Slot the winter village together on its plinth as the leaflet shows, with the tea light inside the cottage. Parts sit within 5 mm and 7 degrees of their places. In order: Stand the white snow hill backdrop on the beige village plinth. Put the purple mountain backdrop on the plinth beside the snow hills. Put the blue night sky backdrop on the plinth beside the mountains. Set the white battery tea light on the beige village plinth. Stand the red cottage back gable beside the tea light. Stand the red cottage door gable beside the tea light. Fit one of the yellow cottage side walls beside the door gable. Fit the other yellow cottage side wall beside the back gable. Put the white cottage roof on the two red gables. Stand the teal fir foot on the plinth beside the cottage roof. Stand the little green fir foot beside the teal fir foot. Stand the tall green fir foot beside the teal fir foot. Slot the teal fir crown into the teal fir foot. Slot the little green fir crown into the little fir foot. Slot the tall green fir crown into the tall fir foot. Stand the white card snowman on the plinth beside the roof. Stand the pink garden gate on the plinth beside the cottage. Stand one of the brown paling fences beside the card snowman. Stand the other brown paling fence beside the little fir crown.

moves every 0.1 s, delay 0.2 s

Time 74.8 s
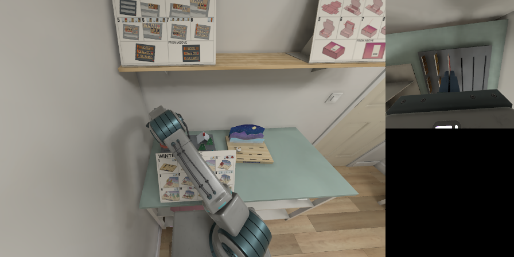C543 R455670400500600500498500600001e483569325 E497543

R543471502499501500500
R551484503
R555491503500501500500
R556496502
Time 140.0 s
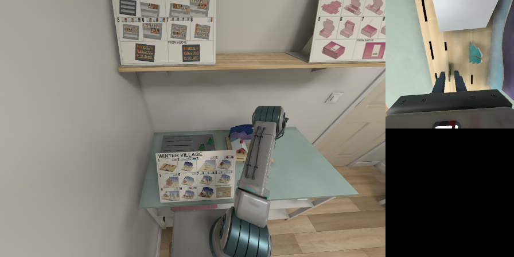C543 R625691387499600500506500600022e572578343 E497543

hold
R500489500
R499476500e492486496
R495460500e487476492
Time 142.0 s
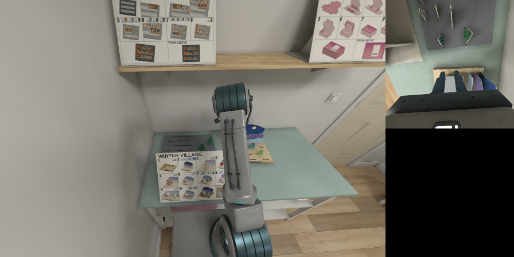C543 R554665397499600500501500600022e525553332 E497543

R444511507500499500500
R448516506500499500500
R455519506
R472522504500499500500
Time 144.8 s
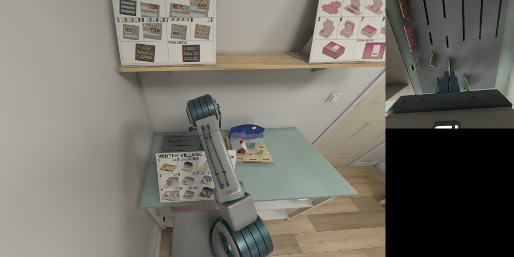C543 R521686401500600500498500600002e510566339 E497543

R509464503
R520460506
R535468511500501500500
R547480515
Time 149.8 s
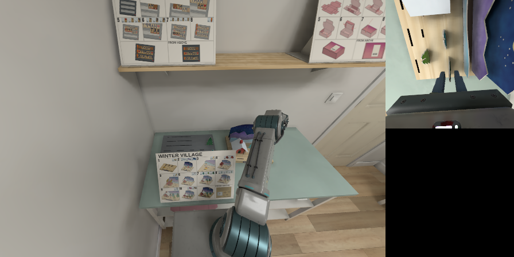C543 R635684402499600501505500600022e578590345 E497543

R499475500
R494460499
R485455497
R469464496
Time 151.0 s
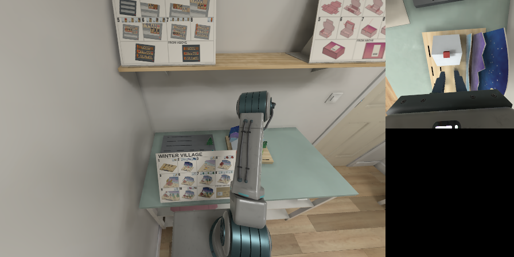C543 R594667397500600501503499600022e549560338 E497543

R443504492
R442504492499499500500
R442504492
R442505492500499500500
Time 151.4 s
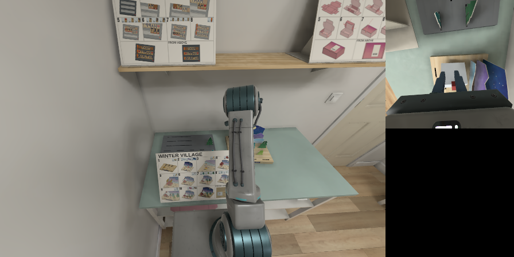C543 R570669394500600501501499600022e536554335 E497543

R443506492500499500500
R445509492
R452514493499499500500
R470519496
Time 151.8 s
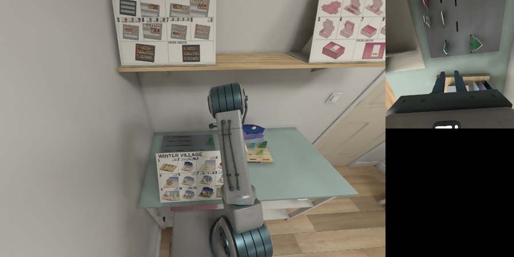C543 R546672391500600500499500600022e523552331 E497543

R488521498
R499514500
R501506500
hold
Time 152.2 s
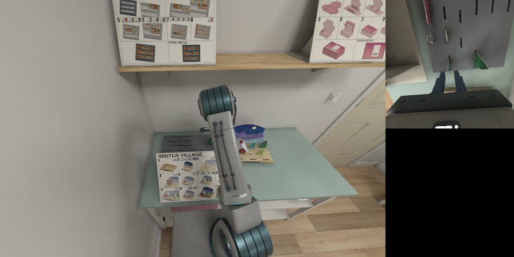C543 R539679390500600500499500600022e519555333 E497543

hold
hold
R500509500500499500500
R500517500
R500520500500499500500
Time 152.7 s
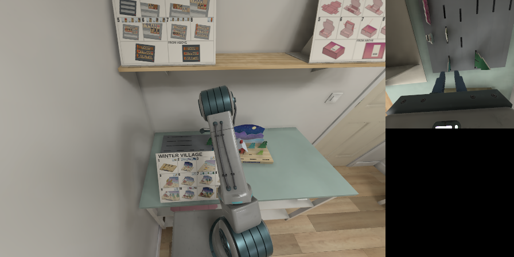C543 R539680390500600500499500600022e519556334 E497543

R500515500
R500509499
hold
hold
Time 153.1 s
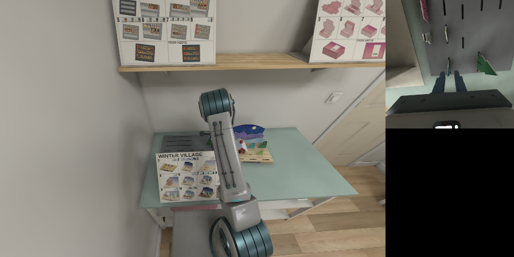C543 R539687390500600500498500600022e520560338 E497543

hold
R500500500500500500478
hold
hold
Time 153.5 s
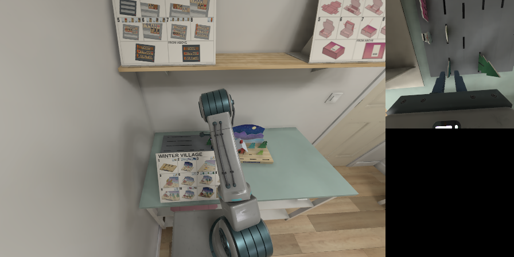C543 R539687390500600500497500600021e520560338 E497543

hold
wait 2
R501488500
R503476500500499500500
R511464502500494500500
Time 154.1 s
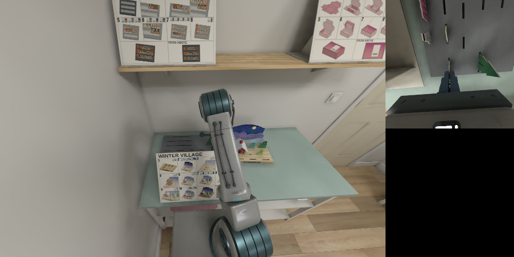C543 R539687390500600500497500600001e520559337 E497543

R522460503500488500500
R533459506500482500500
R541461506500478500500
R544462507500475500500
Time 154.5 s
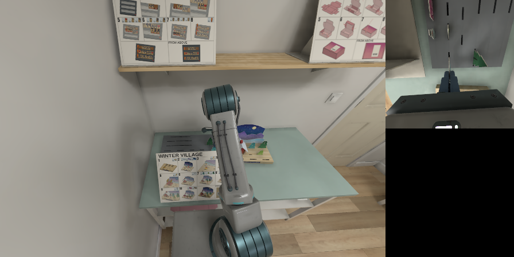C543 R545672391500600500486500599001e525551330 E497543

R545463507500475500500
R547466508500474499500e525494494
R549470509500473499500e525498498
R552477509500471500500
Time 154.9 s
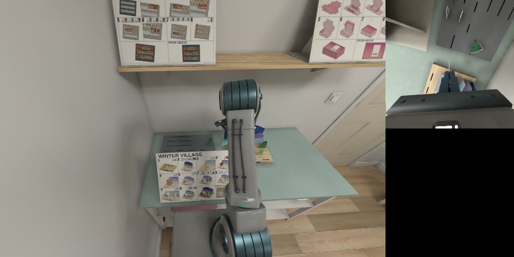C543 R562657394500600500453500588001e537546327 E497543

R555484509500469500500
R556495509500468500500
R556503510500468500500
R556511510500468500500
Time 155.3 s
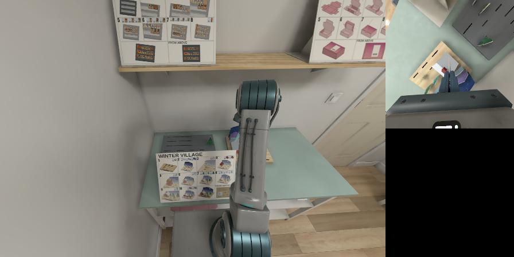C543 R584648397500600500421500561001e550549328 E497543

R555515509500469500500
R548520507500473500500
R539522506501478499500
R523524504501487499500
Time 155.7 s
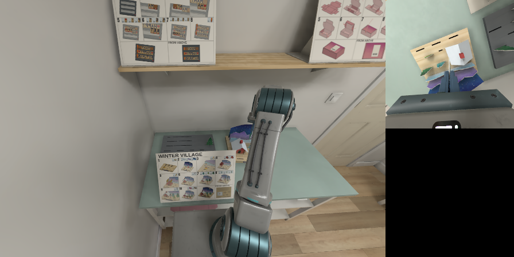C543 R607653400499600499402499521001e566559333 E497543

R509522502
R500514501500499500500
R499505500
hold
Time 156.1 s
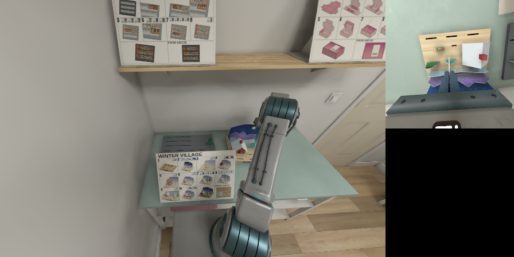C543 R615662402500600500400500505001e571565335 E497543

hold
hold
R499503501
R499506502
R499508502
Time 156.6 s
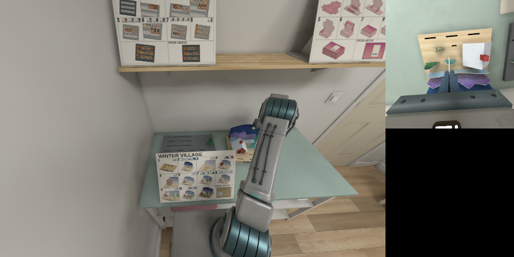C543 R615663402500600500400500505001e571566336 E497543

R499507501
R500509500
R500511500
R500512500
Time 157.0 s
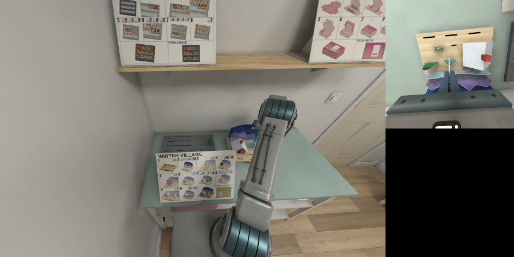C543 R615666402500600500400500505001e572567337 E497543

R500511500
R500510500
R500510500
R500509500
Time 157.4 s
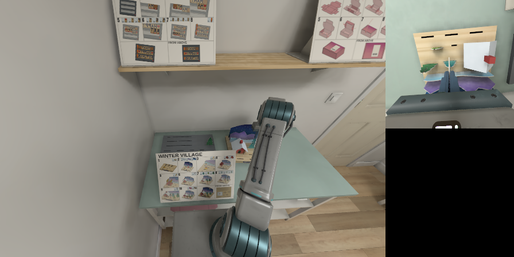C543 R615671402500600500400500505001e572570338 E497543

R500508499
hold
R500502500
hold
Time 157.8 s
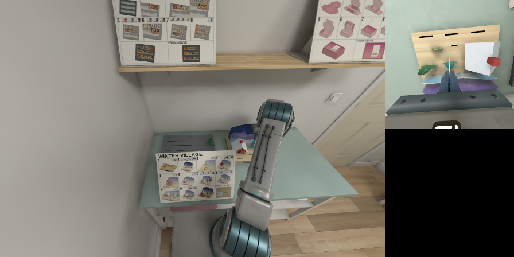C543 R615674402500600500400500505001e573571339 E497543

R500500500
R500501500
R500506500
R500512500
R500515500
R500514500
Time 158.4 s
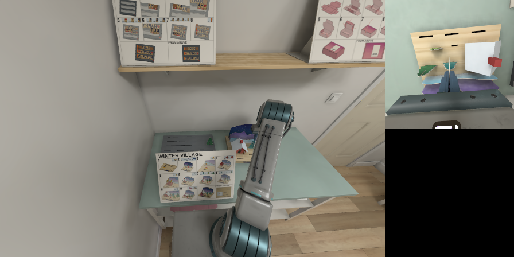C543 R615676402500600500400500505001e573572339 E497543

R500511500
R500508500
R500505500
hold
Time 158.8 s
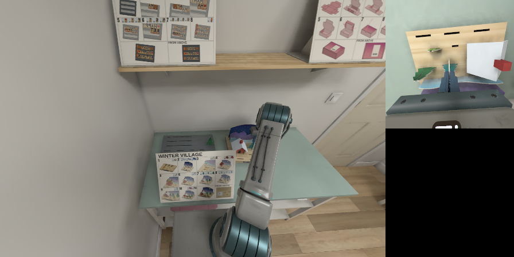C543 R615681402500600500400500505001e574575340 E497543

hold
R500502500500500500520
hold
hold
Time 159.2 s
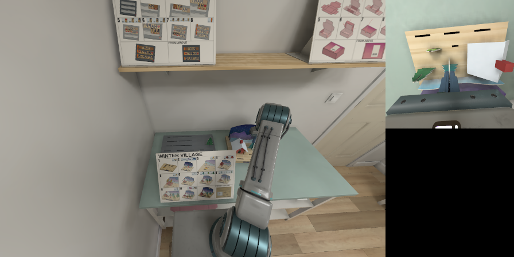C543 R615681402500600500400500505004e574575341 E497543

hold
hold
hold
R500489500
R499477500
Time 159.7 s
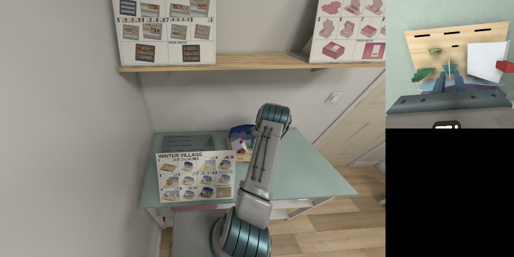C543 R615682402500600500400500505021e574575341 E497543

R495462499
R488457498500502500500
R474465496500510500500
R461481494500519500500
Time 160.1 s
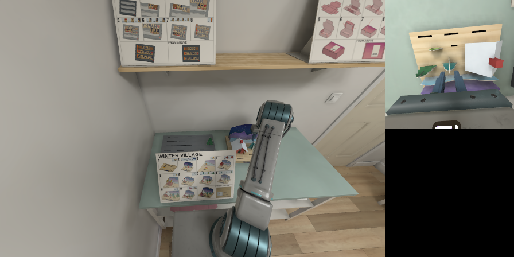C543 R613671402500600500400500505021e571567337 E497543

R450496493499524500500
R446504493500524500500
R444508492500524500500
R445508492500524501500
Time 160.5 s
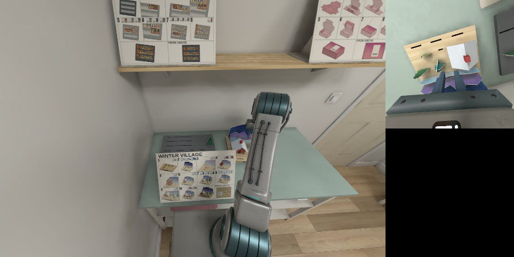C543 R597664400500600500405500531021e558558335 E497543

R445507492500524501500
R445507492500524500500
R444508492499523500500
R444508492499523500500
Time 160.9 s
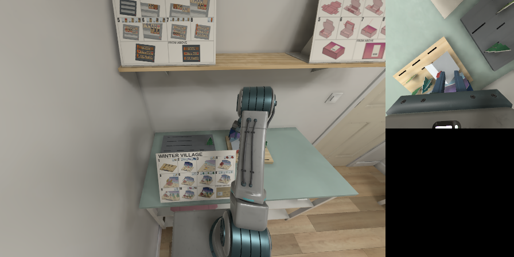C543 R574668397500600500421499561021e543553334 E497543

R445508493500524500500
R445507492500524500500e460499495
R444507492500524501500e460501494
R444508492500524501500
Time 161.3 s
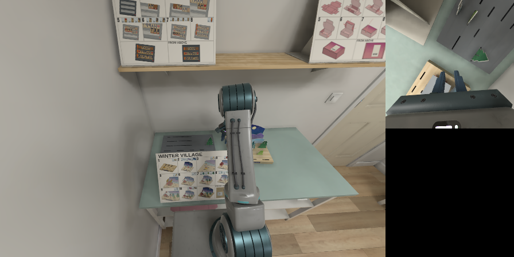C543 R551671394500600500446500584021e527552332 E497543

R445508492500524500500
R446509492500523500500
R451512493500521500500
R460517494499518500500
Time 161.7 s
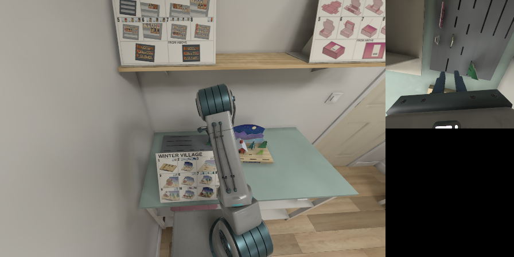C543 R528674391500600500477500597021e511553329 E497543

R476521497499510500500
R490520499500504500500
R499513500
hold
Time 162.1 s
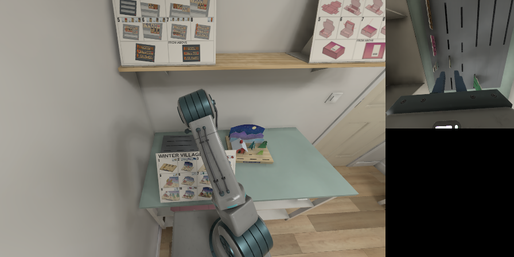C543 R515681389501600499498501600021e503558330 E497543

hold
hold
hold
R500508500
R500516501
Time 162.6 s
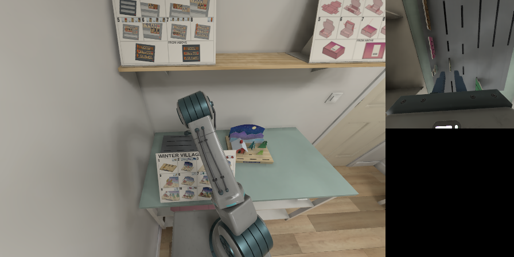C543 R514683389500600500498500600021e503559331 E497543

R500519501
R500515500
R500508499
hold
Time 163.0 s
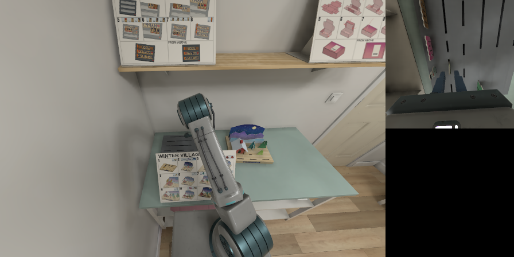C543 R514690390500600500498500600021e503563334 E497543

hold
hold
R500500500500500500478
hold
hold
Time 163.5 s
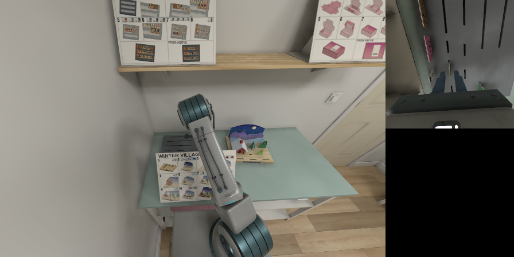C543 R514690390500600500498500600016e503563335 E497543

hold
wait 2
R501490500
R503478500500499500500
R512468500500495500500
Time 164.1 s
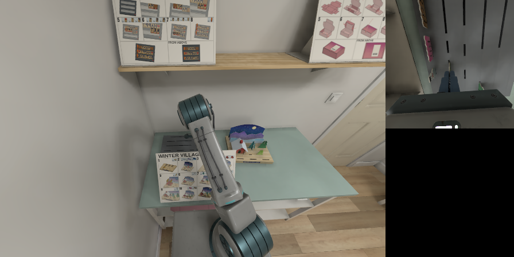C543 R514690390500600500498500600001e503563334 E497543

R524464500500490500500
R537465500500486500500
R545469499500483500500
R548472499500482500500
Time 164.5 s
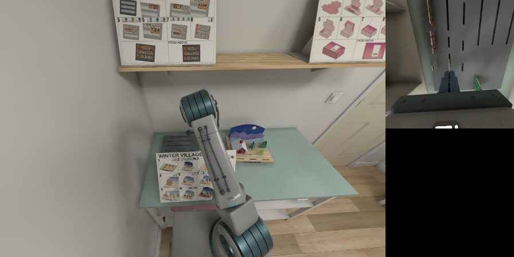C543 R521677390500600500489500599001e510554329 E497543

R549473500500481500500
R549473500500481500500
R549474500500481500500
R550477500500481499500
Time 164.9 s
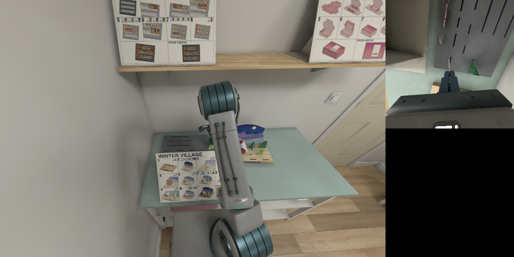C543 R541666389500600500463499593001e523547326 E497543

R552480500500480499500
R553484500499479500500
R554487500500479500500
R555493499500479500500
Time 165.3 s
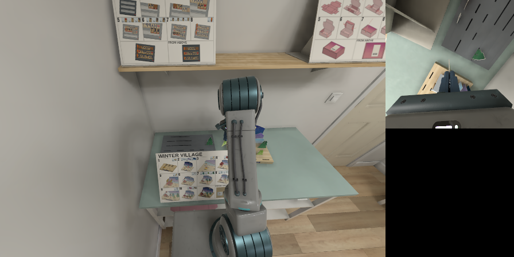C543 R561656389500600500439500579001e536544324 E497543

R555496499500479499500
R555501500500479499500
R555505500500479500500
R555509499499479500500
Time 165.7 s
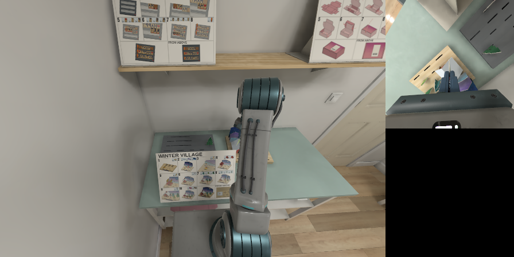C543 R584654388500600500418500557001e549546325 E497543

R554511500500479500500
R553513500500479500500
R553514500500479500500
R548517500500481500500
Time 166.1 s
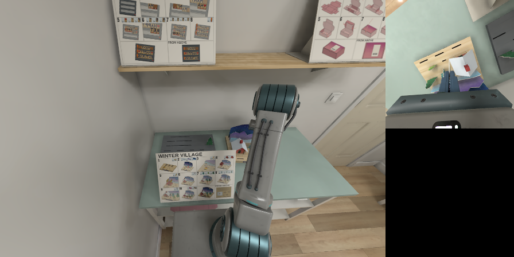C543 R606657388500600499405500530001e564553328 E497543

R539521500500485500500
R523523499500491499500
R508521500
R500512500
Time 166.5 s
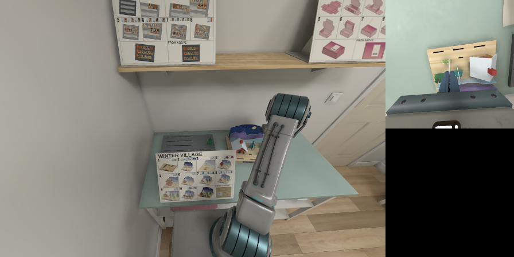C543 R624665387499600498400499506001e576562331 E497543

R500504500
hold
hold
R499500500
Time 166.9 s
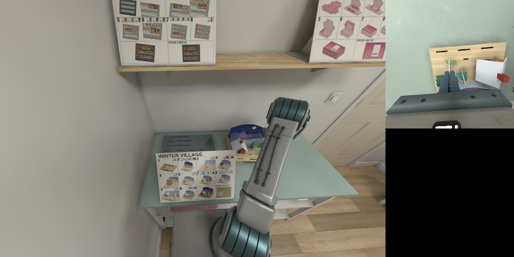C543 R625669387500600499400500505001e576564331 E497543

hold
hold
hold
R499503500
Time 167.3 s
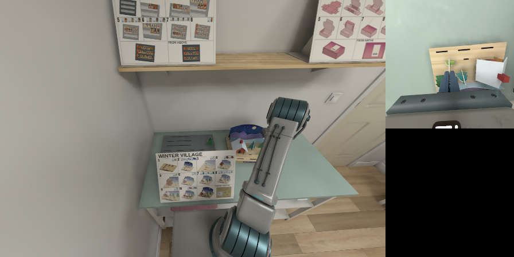C543 R625670387500600499400500505001e576564331 E497543

R498506500
R498508500
R499508500
R500510500
R500511500
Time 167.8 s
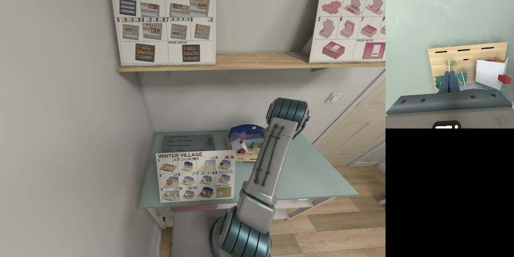C543 R624672387500600498400500505001e576565332 E497543

R500511500
R500510500
R500509500
R500508500
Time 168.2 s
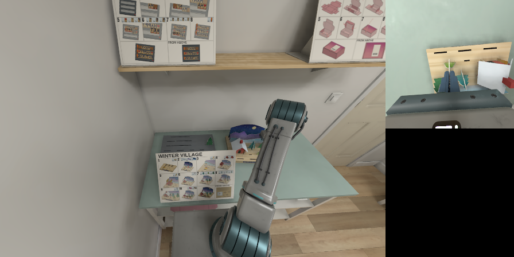C543 R624676387500600498400500505001e577567333 E497543

R500505500
hold
hold
R500505500
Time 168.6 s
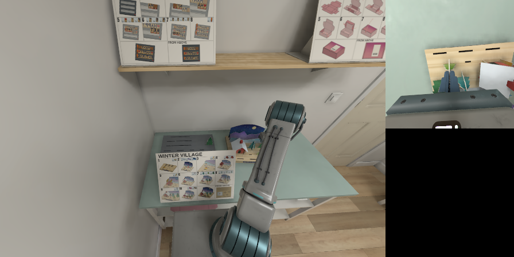C543 R624679387500600499400500505001e578568334 E497543

R500510500
R500512500
R500510500
R500507500
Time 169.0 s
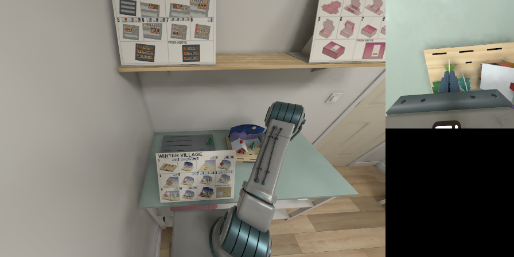C543 R624682387500600498400500505001e578570335 E497543

R500506500
R500504500
hold
hold
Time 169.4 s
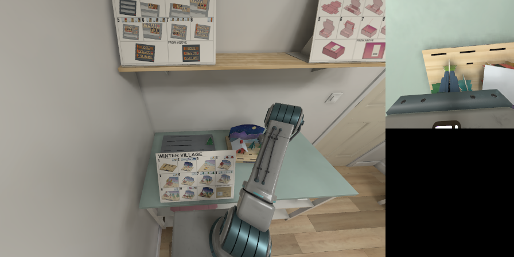C543 R625685388500600499400500505001e579571336 E497543

hold
R500502500500500500520
hold
hold
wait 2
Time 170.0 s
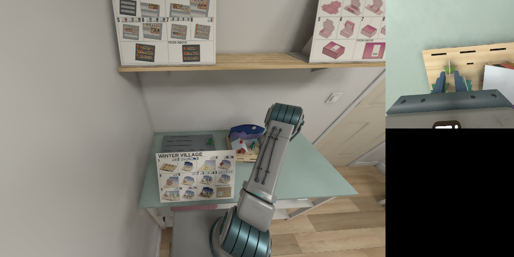C543 R625685387500600499400500505021e579571335 E497543

hold
R499489500
R497479500500501500500
R488471503500506500500
R476470507500511500500e476480499
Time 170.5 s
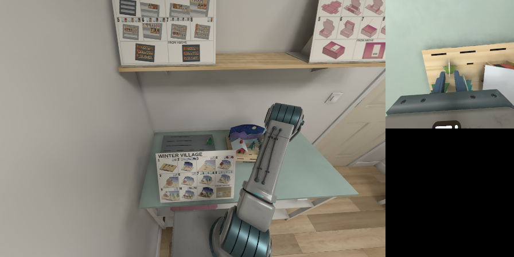C543 R624682387500600499400500505021e578569334 E497543

R462474511500518501500e467481502
R453481513500522501500
R450485514500525500500
R450485515500525500500
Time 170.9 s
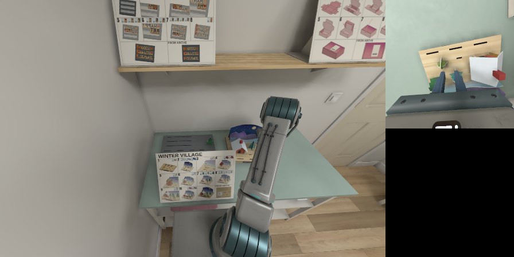C543 R613671391499600499403500524021e566562335 E497543

R448487515500525500500
R448489515499525500500
R447492515499526501500
R448494515500526500500
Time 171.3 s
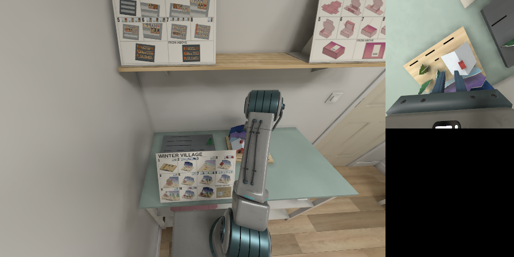C543 R592666397500600500417500556021e551557336 E497543

R448498515501526500500
R447501515500525500500
R447504515500526500500
R447506515500526500500
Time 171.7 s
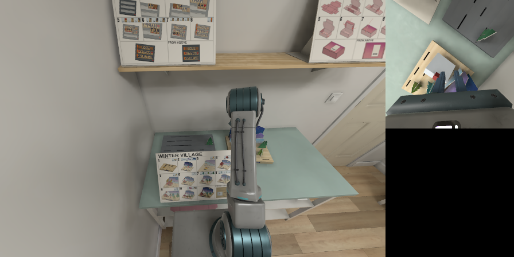C543 R573664403500600500440500580021e540557337 E497543

R448507515500526500500
R450508515500525500500
R455513513501522500500
R464518510501518500500
